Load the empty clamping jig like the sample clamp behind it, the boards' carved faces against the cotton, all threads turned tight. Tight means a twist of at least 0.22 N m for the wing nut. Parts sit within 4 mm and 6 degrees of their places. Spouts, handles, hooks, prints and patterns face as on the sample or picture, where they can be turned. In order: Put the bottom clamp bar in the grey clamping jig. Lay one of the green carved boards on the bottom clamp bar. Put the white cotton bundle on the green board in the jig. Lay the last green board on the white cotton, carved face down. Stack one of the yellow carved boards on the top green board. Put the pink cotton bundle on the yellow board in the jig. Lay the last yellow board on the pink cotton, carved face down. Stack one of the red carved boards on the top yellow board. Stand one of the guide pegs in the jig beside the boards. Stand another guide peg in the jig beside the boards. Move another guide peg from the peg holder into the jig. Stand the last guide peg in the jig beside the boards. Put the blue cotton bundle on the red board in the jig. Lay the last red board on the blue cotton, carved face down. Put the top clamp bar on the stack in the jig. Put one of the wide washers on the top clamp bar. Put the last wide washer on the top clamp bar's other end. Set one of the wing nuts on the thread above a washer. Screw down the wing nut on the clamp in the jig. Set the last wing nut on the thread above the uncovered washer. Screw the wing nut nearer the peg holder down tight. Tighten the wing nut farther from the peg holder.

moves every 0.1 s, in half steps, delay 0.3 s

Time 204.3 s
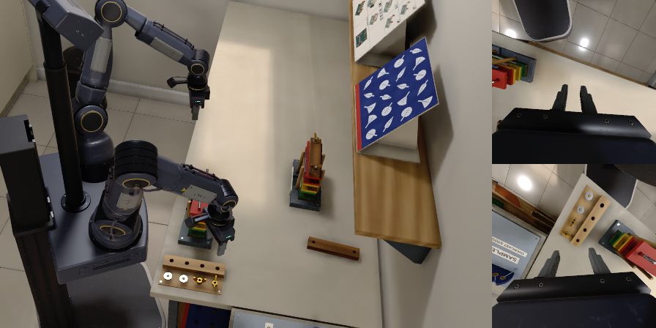C546 R529838472500600500455500589056e476726449 L504827605500600500486500599024e435731608

R517514417499540499500
R515516416499540499500
R515514416500538500500
R517516414500540500500
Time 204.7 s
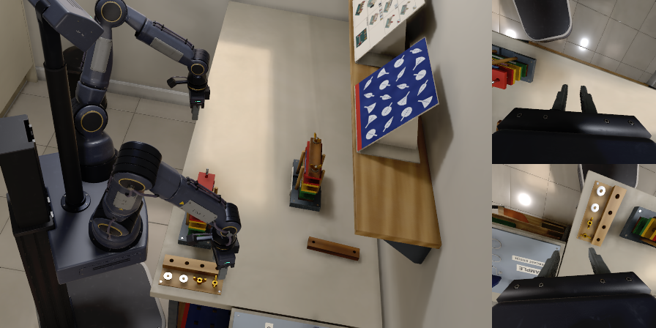C546 R533841455500600500481500598056e478727448 L504827605500600500486500599024e435731608

R515514416500540500500
R515514416499540499500
R514514417499538499500
R515516416500538500500e529524472
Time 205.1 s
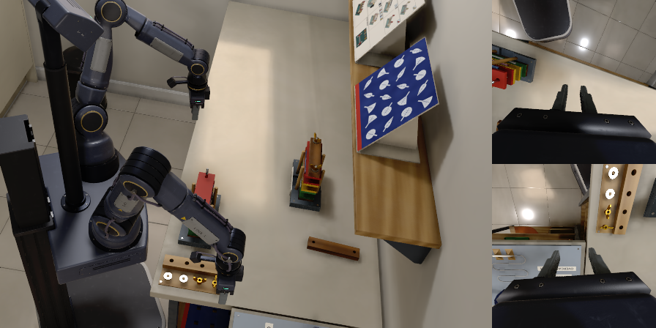C546 R537845437500600501509499600056e484730445 L504827605500600500486500599024e435731608

R517514417500538500500
R514514417500540500500
R515514419499538499500
R513514425500536500500
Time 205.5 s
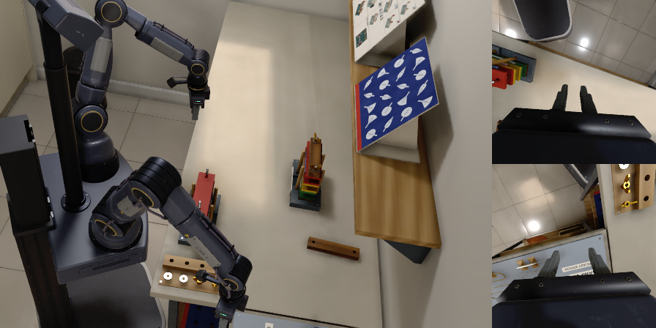C546 R540848420500600501537499593056e490735440 L504827605500600500486500599024e435731608

R512514432500532500500
R508520453499522499500
R503524476497512500500
R501516493
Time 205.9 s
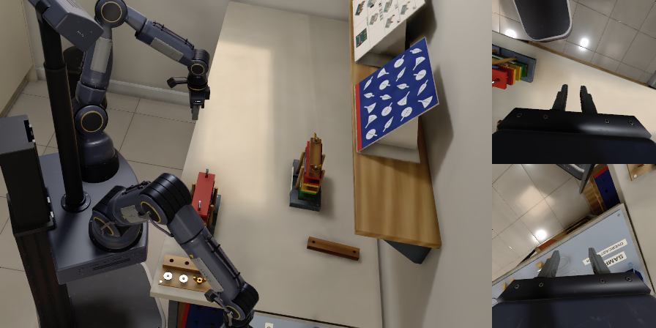C546 R544851403500600501560499580056e496741435 L504827605500600500486500599024e435731608

hold
hold
hold
hold
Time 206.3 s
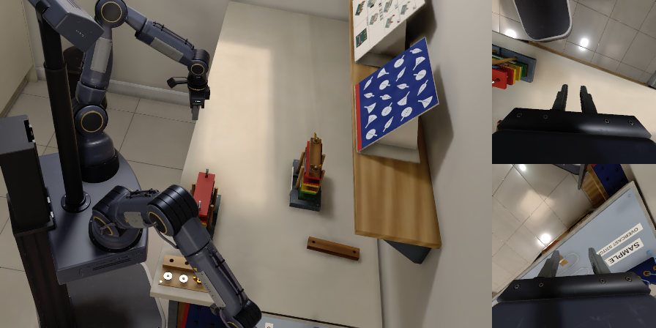C546 R545855398500600500567500575056e498744433 L505827605500600500486500599024e435731608

hold
R497496503
hold
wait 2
B501503505
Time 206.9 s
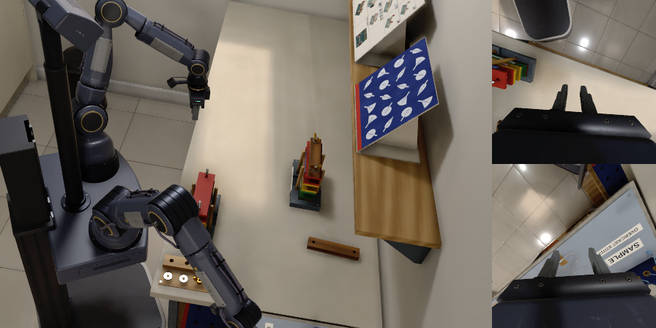C546 R545855399500600500566500575056e498743433 L504827605500600500486500599024e435731608

B505511519
B510522538
B514531551
B514533553
B512527544
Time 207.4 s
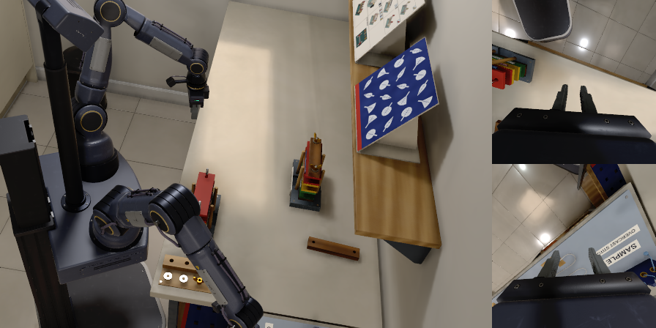C546 R549855405500600500564500577056e502743442 L501827610500600501483499599024e431731613

B507515526
B505507515
B509509521
B517517538
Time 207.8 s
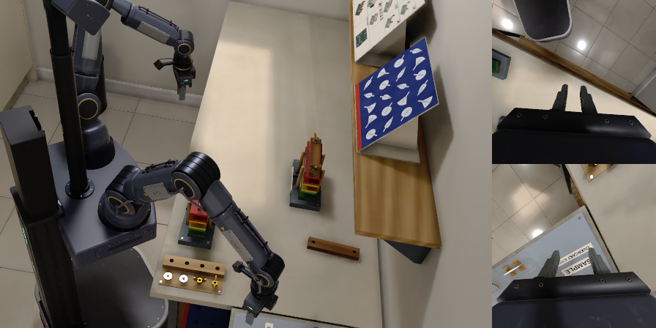C546 R563854438500600499553501585056e511743464 L488828635500600500470500595024e419731625

R500496511500500500500 B523523550
B524525552
B519520541
B511511524
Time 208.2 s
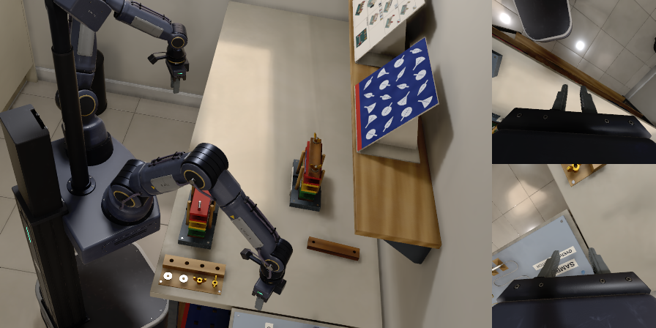C546 R571855454500600500546500589056e519743481 L481827644500600501462499593024e412731633

B507504514
B513505523
B524511541
B531515552
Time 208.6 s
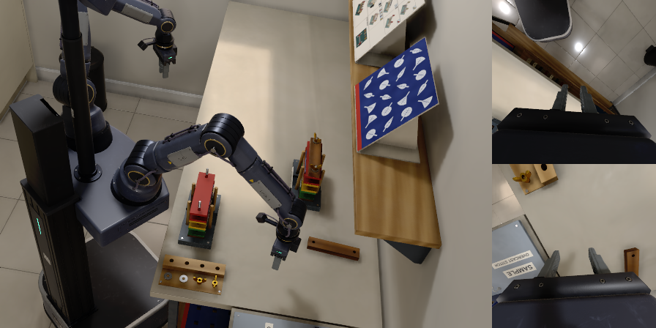C546 R580854480500600499537501593056e525743497 L471828660500600500453500588024e405731639

B532515552
B524511540
B513506522
hold
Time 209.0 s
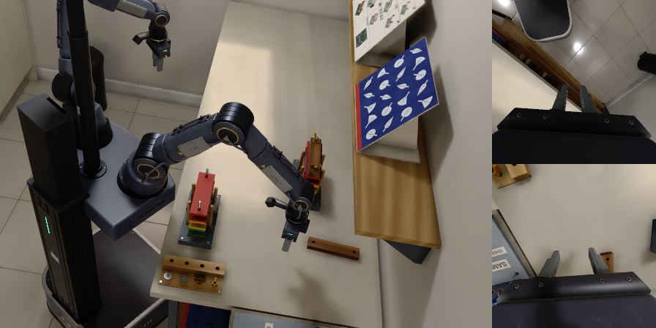C546 R591855509500600500525500597056e535743521 L462828675500600500443500582024e398731647

hold
hold
hold
hold
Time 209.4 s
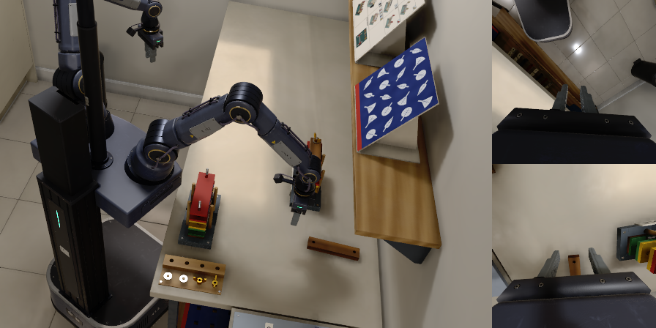C546 R595855522500600500520500598056e537743529 L456827681500600500438500579024e395731648

hold
hold
R513506495
R532514492
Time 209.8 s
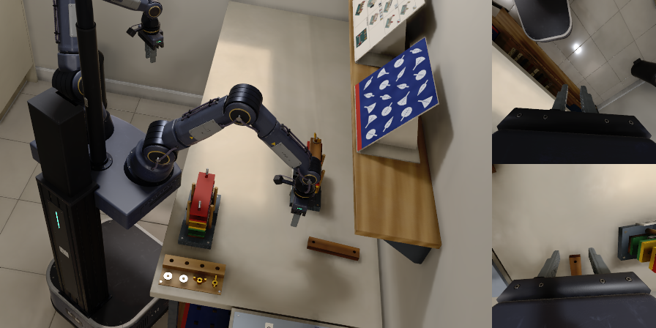C546 R595855522500600500520500598056e537743529 L457827681500600500439500579024e395731649

R560528485
R584538480
R598548476
R598550476
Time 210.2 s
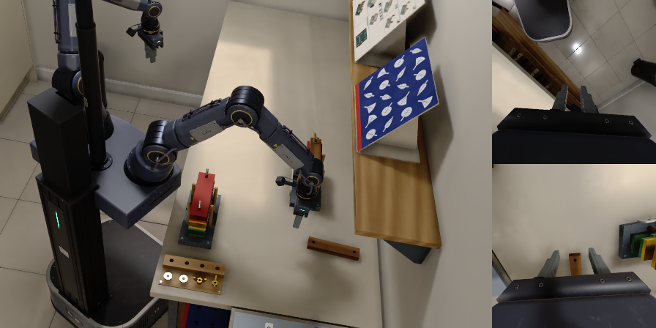C546 R600857521500600500520500598056e543749528 L457827681500600500439500579024e395731649

R600544475
R593536477
R566532485
R532528492
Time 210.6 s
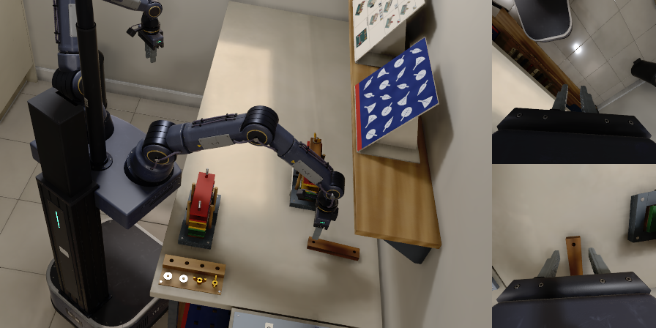C546 R620867516499600500520500598056e556769527 L457827681500600500439500579024e395731649

R511516497
hold
hold
hold
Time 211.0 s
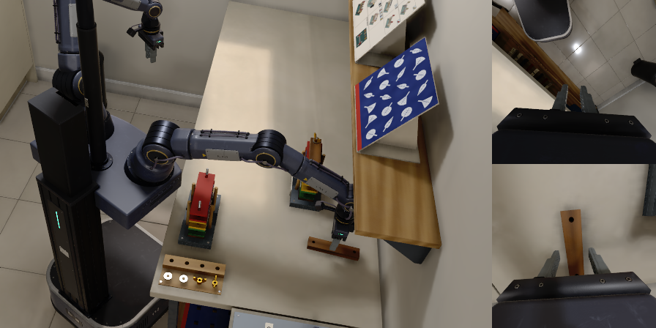C546 R632874514499600500520500598056e561784527 L457827681500600500439500579024e395731649

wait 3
R499508499
R499520499
R497532500
R497536500
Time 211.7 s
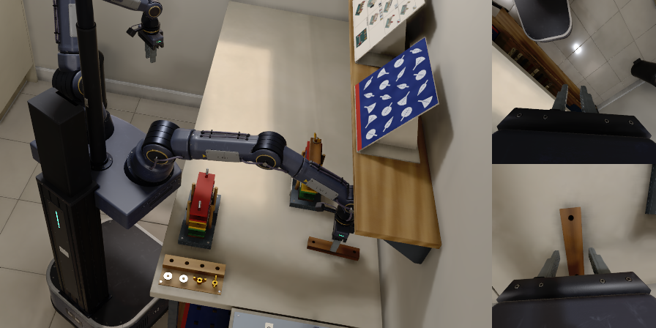C546 R632874514500600500520500598056e562784527 L457827681500600500439500579024e395731649

R497534500
R497526500
R499512499
R499504499
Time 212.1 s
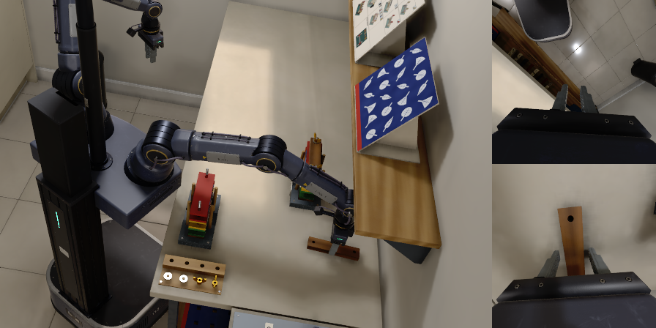C546 R632881514500600500520500598056e563789527 L457827681500600500439500579024e395731649

hold
R497498500501498499468
hold
R497496500
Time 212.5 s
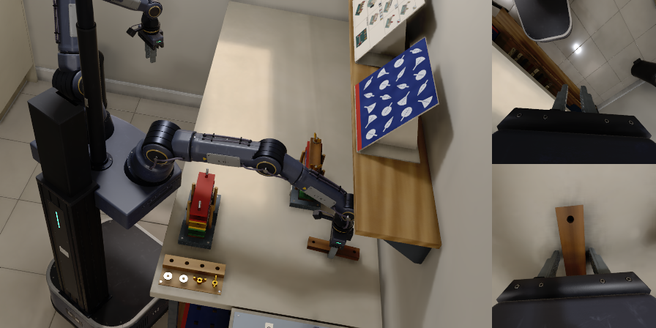C546 R632884514500600500520500598056e563791527 L457827681500600500439500579024e395731649

hold
hold
hold
hold
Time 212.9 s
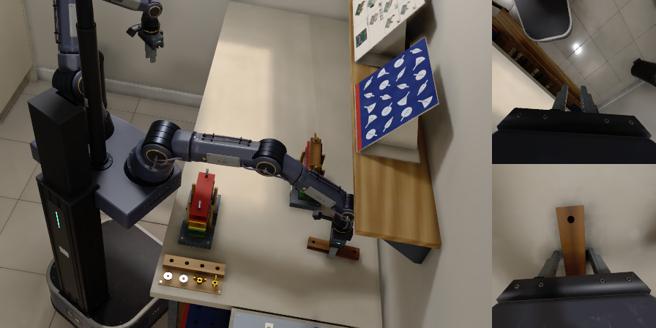C546 R632884514500600501519499598050e563790527 L457827681500600500439500579024e395731649

hold
R496482502
R488464508
R464444524499502499500
R438436541500504500500
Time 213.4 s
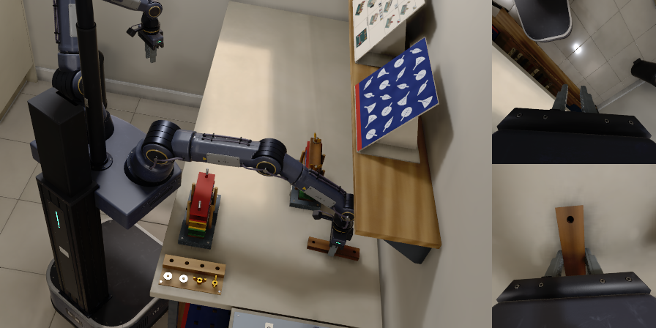C546 R632883514500600501519499598039e563790527 L457827681500600500439500579024e395731649

R421430553500504500500
R419434555499504501500
R417436560499504501500
R416436561501504501500
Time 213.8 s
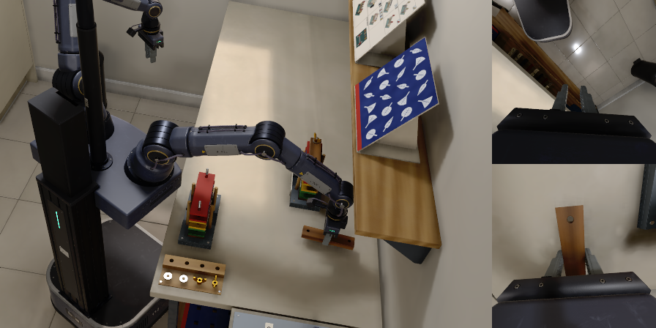C546 R622872521501600500521500598039e557769530 L457827681500600500438500579024e395731649

R420436562501504501500
R422436564
R425438567499504501500
R426438568501504501500
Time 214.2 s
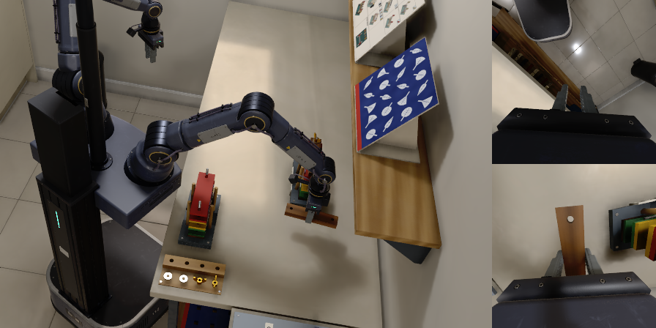C546 R605859534501600500524500597039e545749535 L457827681500600500439500579024e395731649

R426438571501504501500
R428440572500504500500
R429442576500504500500
R429444579501504501500
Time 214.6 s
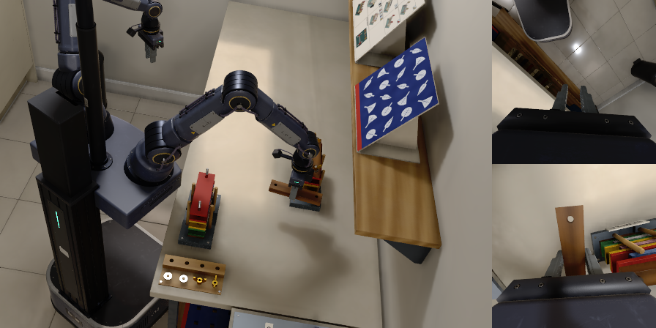C546 R590846548501600500527500596039e531736538 L457827681500600500439500579024e395731649

R431458580500504503500
R430470588499504501500
R431478592500504500500
R434480595500504500500
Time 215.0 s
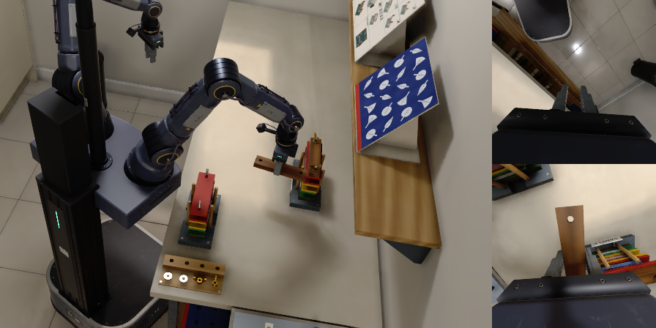C546 R576836564500600500530500595039e519729537 L457827681500600500439500579024e395731649

R436482596501506501500
R437484597
R440482600500504500500e512504525
R444482598500504500500
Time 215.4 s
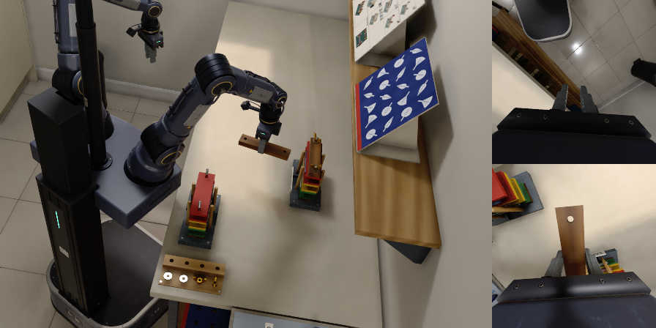C546 R563832583500600499533501594039e516728539 L457827681500600500439500579024e395731649

R451482594503506500500
R457486585503504500500
R471500558
R483514530500502500500
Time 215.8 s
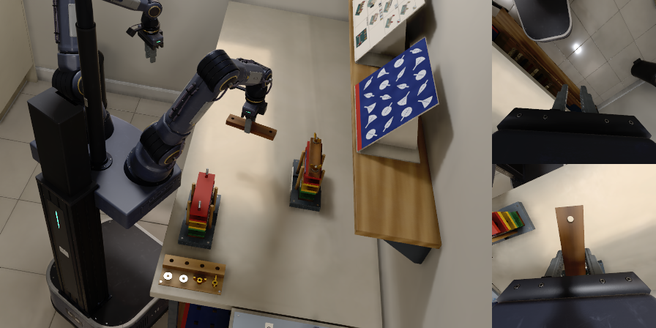C546 R551829604500600500536500593039e519729546 L457827681500600500439500579024e395731649

R493514510
hold
hold
hold
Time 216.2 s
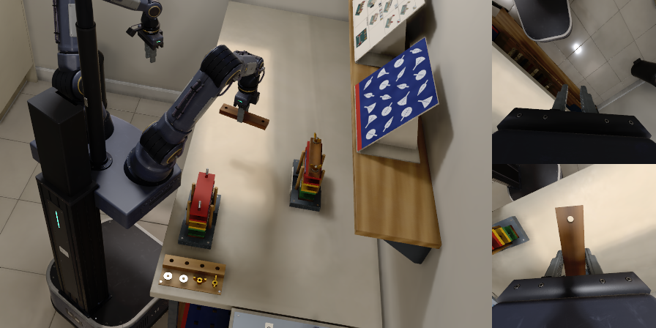C546 R547830612500600500537500593039e521730551 L457827681500600500439500579024e395731649

hold
hold
R500498497
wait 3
B500501498
B501503493
B503505485
B504508477
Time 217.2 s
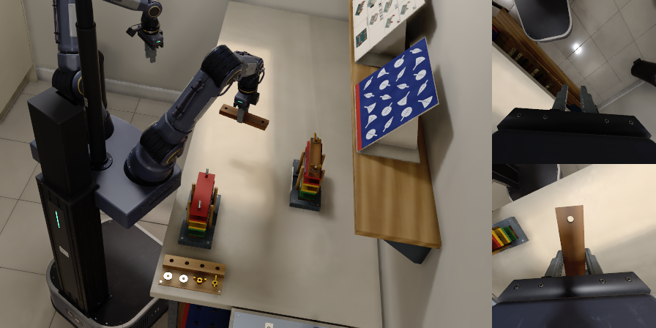C546 R547830612500600500537500593039e521730551 L457827681500600500439500579024e395731649

B505512468
B506515460
B508517453
B510519446
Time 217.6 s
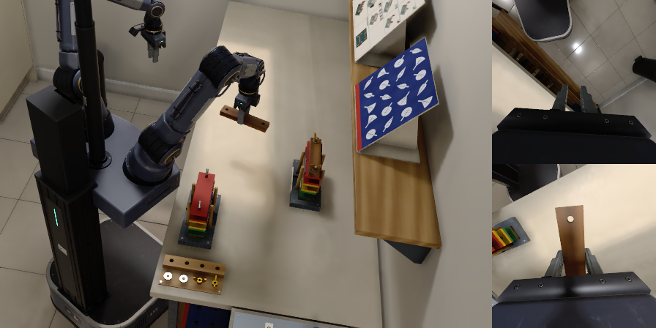C546 R549830609500600500542500591039e518730549 L461827682500600500443500582024e399731654

B511522439
B512524433
B513526427
B514528423
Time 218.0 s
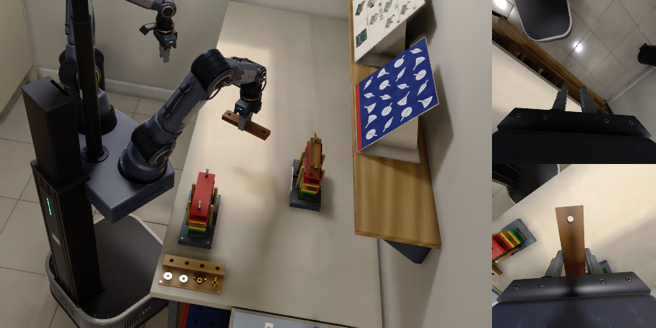C546 R550830600500600500554500584039e511730544 L474827684500600500455500589024e409731666

B514529421
B515529418
B516530414
B516531412
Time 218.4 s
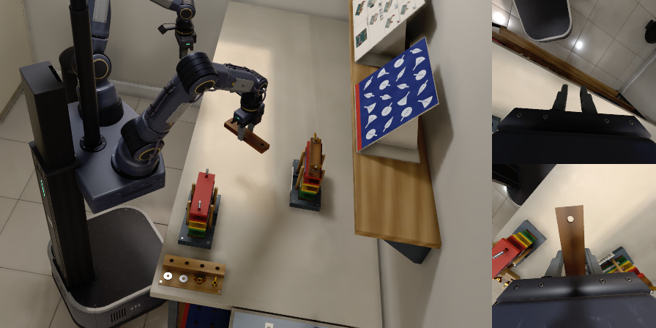C546 R550830585500600500571500571039e500730539 L493827684500600500474500597024e426731680

B516531413
B516531414
B516531414
B515530415
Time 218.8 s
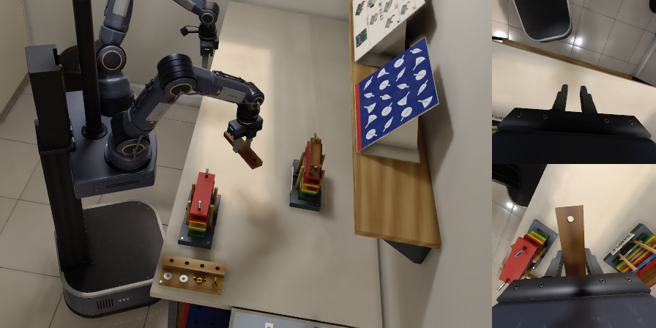C546 R545830569500600500586500551039e486730536 L515827679500600500499500600024e449731691

B515529418
B514528422
B514527425
B512524431
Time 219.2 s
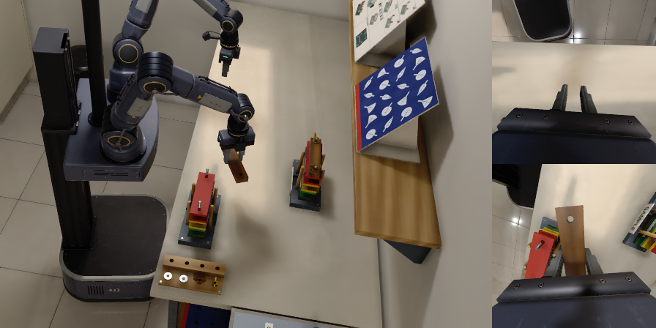C546 R537830554500600500596500529039e472730537 L534827668500600500523500597024e474731696

B511522437
B510521443
B509519449
B507516456
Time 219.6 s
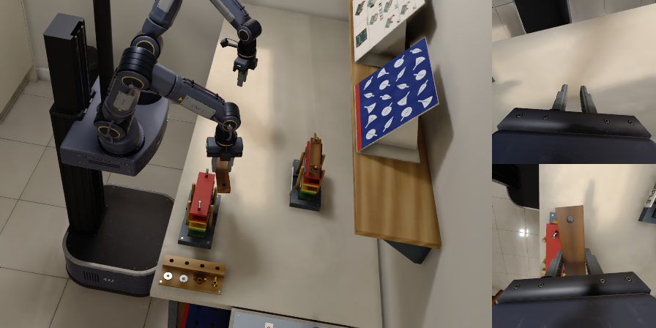C546 R528830544500600500600500508039e460730540 L549828655500600500543500590024e495731695

B506513463
B505510472
B503507480
B502504488
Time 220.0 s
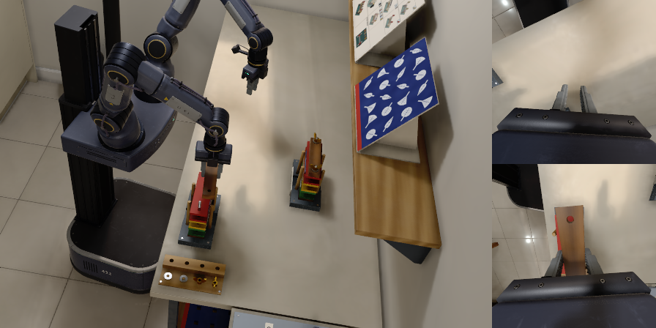C546 R521830538500600500600500494039e453730544 L557827645500600500555500583024e508731693

hold
hold
hold
hold
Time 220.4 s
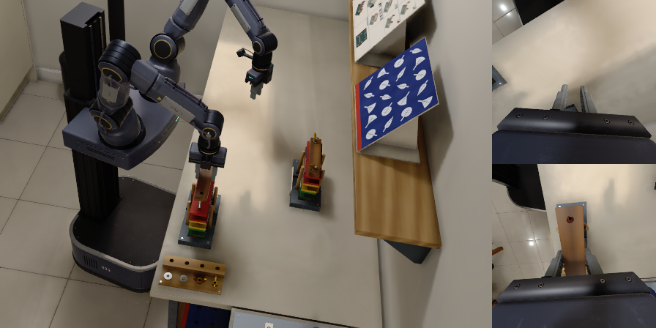C546 R517830536500600500599500489039e451730545 L559827641500600500560500580024e512731692

R499506501
R499514501
R497516500
R497514500
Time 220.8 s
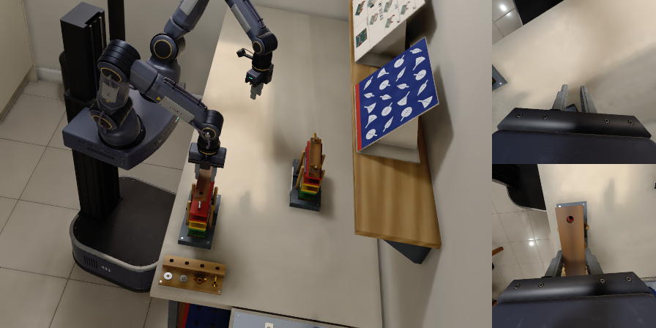C546 R518831536500600500599500489039e452730545 L559827641500600500560500580024e512731692

hold
hold
hold
hold
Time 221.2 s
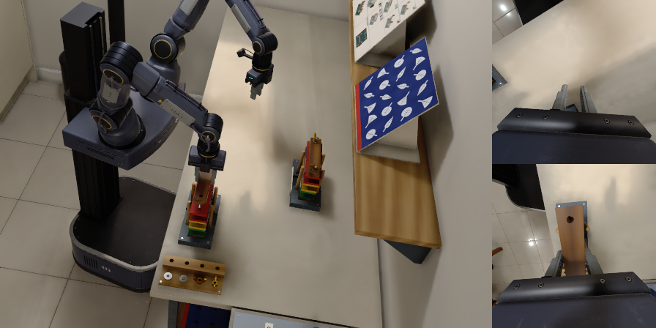C546 R518834536500600500599500489039e453731544 L559827641500600500560500580024e512731692

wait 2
R497502500
R497506500500500497500
R496510502
R499510501
R499510501
R499508501
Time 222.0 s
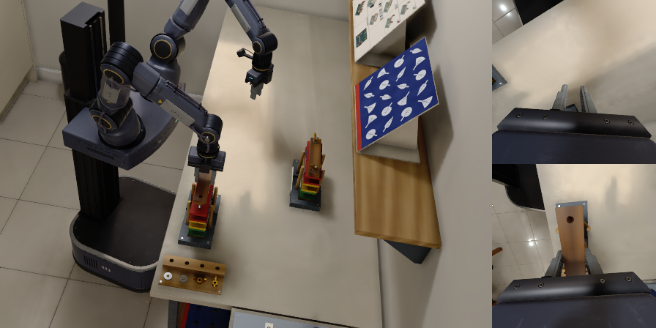C546 R517835535501600500599499489039e453731544 L559827641500600500560500580024e512731692

hold
hold
hold
R497510500
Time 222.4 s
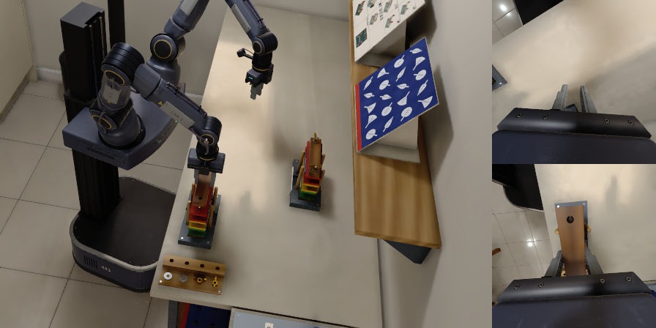C546 R517837536501600500599499489039e454731543 L559827641500600500560500580024e512731692

R497524500
R497534500
R500536500
R499530501
R499518501
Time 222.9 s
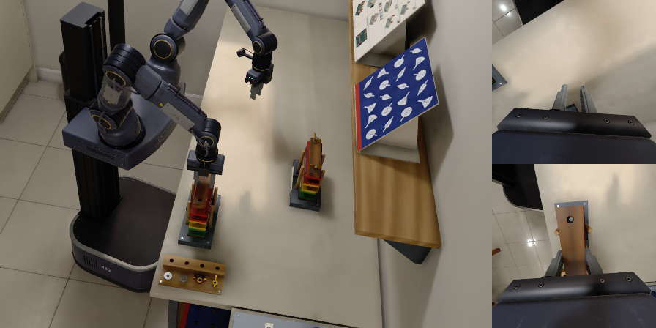C546 R517840535501600500599499489039e457732543 L559827641500600500560500580024e512731692

hold
hold
hold
R499500501500500500512
